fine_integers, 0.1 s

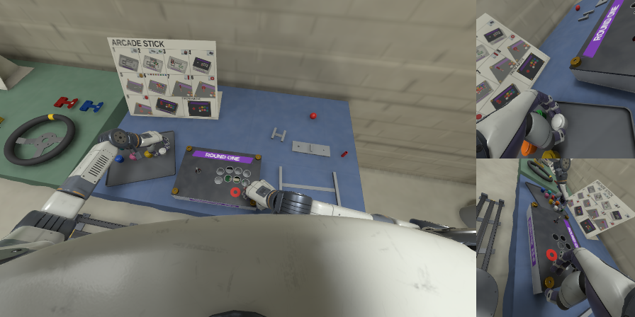R 271 -69 97, 0 0 -100, 75 66 0, 32, tips 15 23 124, 24 70 125, 6 71 125, -10 40 66, -21 39 59. L 546 331 33, 0 0 -100, -75 66 0, 27, tips 15 -26 124, 24 -68 125, 7 -68 125, -10 -40 59, -21 -40 54. Base. Head -3 62. Camera 114 -3 729, 47 -2 -88, -5 -100 0
27113,-6862,9688,-12992,-28542,-44,3227,1472,2317,12424,2398,7007,12495,616,7082,12534,-991,4008,6575,-2137,3866,5925,54605,33108,3250,-12879,28651,-38,2708,1532,-2617,12393,2360,-6805,12540,652,-6844,12482,-964,-4001,5912,-2116,-3991,5353,0,0,0,-504,10805

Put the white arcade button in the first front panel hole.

27092,-6842,9698,-12992,-28542,-45,3206,1489,2306,12422,2395,7015,12493,612,7040,12460,-997,4007,6589,-2109,3868,5925,54553,33011,5687,-12876,28647,-38,1226,1635,-3850,12087,2265,-6161,12402,639,-6174,12279,-969,-4057,5738,-2113,-4087,5190,0,-1,1,-507,10804
